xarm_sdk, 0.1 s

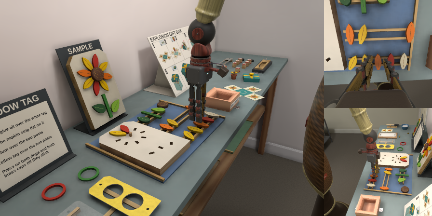R 510 158 64, -1 0 -100, 14 -99 0, 32. Camera 68 814 465, 62 -66 -43, -74 -68 -3
arm.set_servo_cartesian([510.0, 157.7, 63.9, 180.0, 0.4, 8.1])
arm.set_gripper_position(204)

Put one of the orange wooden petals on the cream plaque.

arm.set_servo_cartesian([508.7, 157.5, 60.4, 179.9, 0.5, 8.0])
